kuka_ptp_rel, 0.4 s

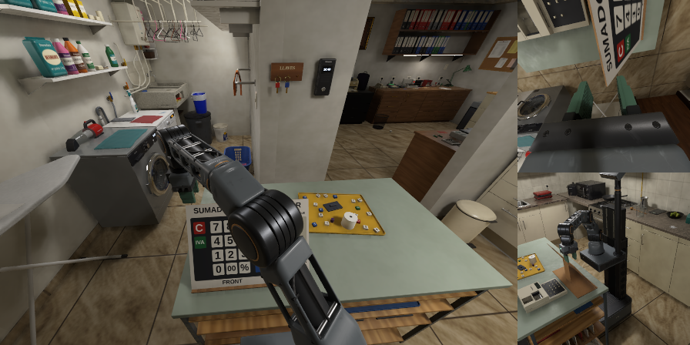R joints -39 35 54 0 92 -51, 483 341 312, -1 -1 -100, -100 1 1, 40. Torso joints 497. Base. Camera 28 159 702, 82 -7 -57, -9 -100 0

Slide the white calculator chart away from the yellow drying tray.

PTP_REL {A1 -0.10, A2 -1.30, A3 2.67, A4 0.00, A5 -1.38, A6 0.09}
